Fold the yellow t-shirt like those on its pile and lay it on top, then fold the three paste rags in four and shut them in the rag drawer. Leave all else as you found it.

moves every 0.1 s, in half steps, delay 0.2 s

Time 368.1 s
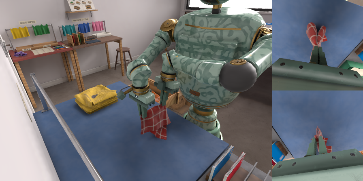C530 R505617395505600504435500576010e497590459 L529618416486598489565500424002e571555359

hold
hold
hold
hold
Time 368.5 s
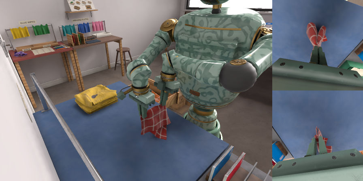C530 R505617395505600504435500576010e497590459 L529618416486598489565500424002e571555359

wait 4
R498498499
R497498497 L497500497 B498500500
R494500495 L494500495 B496500500
R492498493 L492498493 B494500500
R489498491 L489498491 B492500500
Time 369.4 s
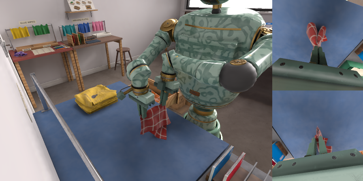C530 R505618395505600504435500576010e498589459 L528618416487598489564500424002e572555360

R488498487 L486498488 B490500500
R485498484 L485498487 B489500500
R482498484 L483498486 B488501500
R480500483 L480500483 B486501500
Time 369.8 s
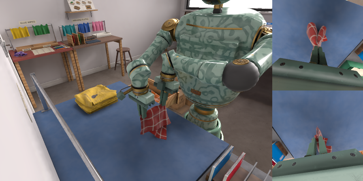C530 R505617395506600504435500576010e502588460 L528618416487598489565500424002e575555362

R482498481 L482498481e505512497 B485500499
R479498482 L479498482 B485500499
R478498483 L477500480 B485500500
R477500480 L477500480 B484500500
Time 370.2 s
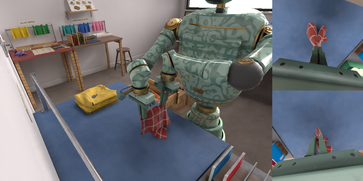C530 R505617395506600504435500576010e509586460 L529618416487599489564500423002e581557366

R480500480e503484481 L477498480 B485501500
R480498483 L479498482 B486501500
R480498483 L482498481 B486500500
R482500484 L482498484 B487500500
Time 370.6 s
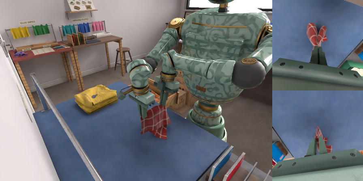C530 R505617395505600504435500576010e515583460 L528618416487599489564500423002e586558370

R485498487 L485498487 B488500500
R488498487 L486500488 B490500500
R488500489 L488500489 B492500500
R491500492 L491498492 B494500500
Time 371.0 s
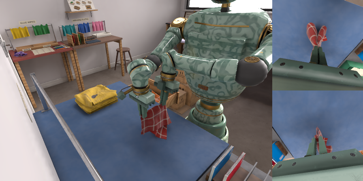C530 R505617395505600504435500576010e521579460 L529618416487598489564500424002e590558374

R494498495 L494498495 B496500500
B497500500
hold
hold
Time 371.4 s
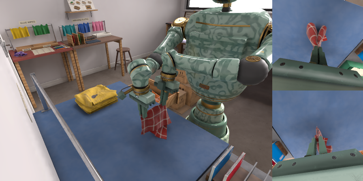C530 R505617395505600504435500576010e523578460 L529618416487598489564500424002e591558376

R500500500 L500500500
hold
hold
hold
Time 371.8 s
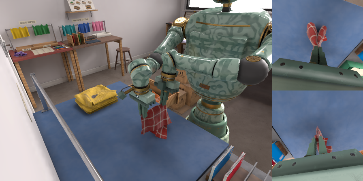C530 R505617395505600504435500576010e523578460 L529618416487598489564500424002e591558376

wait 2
R511500509 L512502508
R521500518e498526517 L522506517
R526498522 L527508521499500502500
R527498521 L527510518
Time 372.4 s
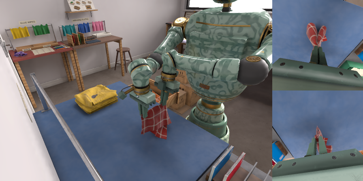C530 R507618396505600504435500576010e523581462 L530619418486598489564500423002e592559375

R525500519 L525512517
R524500518 L524512518
R521498518 L522512517499498502500
R521500518 L522514517
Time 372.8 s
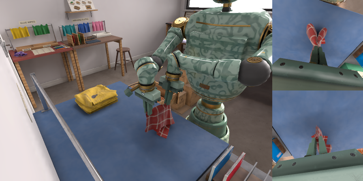C530 R513618401505600504435500576010e521585467 L536621422486598488564500423002e592559375

R521502518 L521516516499500502500
R521504516 L521516516
R521504516 L520518517499500502500
R520506517 L520520517
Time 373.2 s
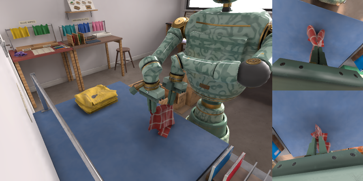C530 R517618404505600504435500576010e520588470 L540625425484598487565500424002e593561375

R518508516 L519522514499500502500
R519510514 L519522514
R519510514 L518524516499500502500
R515508513 L517524514499500502500
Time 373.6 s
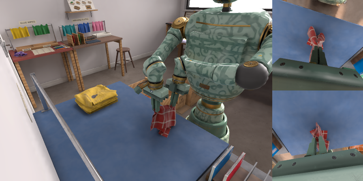C530 R522620408505600504435500576010e520591474 L544629428483597486565500424002e592564376

R509504508 L511514509
hold
hold
L502500501500500500500
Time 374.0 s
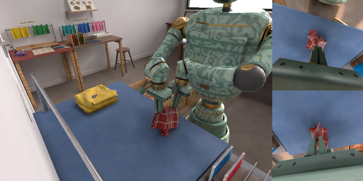C530 R525622411505600504435500576010e520593475 L547633430481597485565500424002e592566377

hold
hold
hold
R500494500500502500500 L504490501502500501522
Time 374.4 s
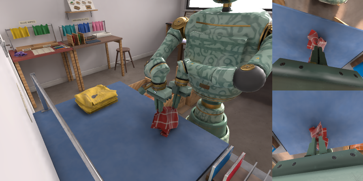C530 R525622411505600504435500576010e520593475 L547633430481597484565500424002e592566377

R500490503 L509478502502500501523
R500484506497500503500 L515468495e507484485
R499484510496500505500 L522464484501500498500
R502486515497500503500 L525468474
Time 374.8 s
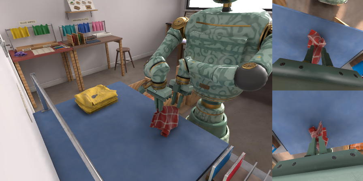C530 R525620411505600503435500576010e519592476 L549629430480597485565501424025e593563375

R506488518497500503500 L526476467501500496500
R506492521496500505500 L527486463
R510498525496500505500 L526494461503500497500
R515500529497500503500 L525498459
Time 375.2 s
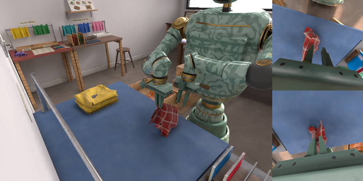C530 R525618415501600500435500576010e515592480 L555623423482597486565501424025e599559368

R518500534499500504500 L525500456501500498500
R521498537498500506500 L524500454501500496500
R524498537496500505500 L522500456
R525500538496500505500 L520498459503500497500
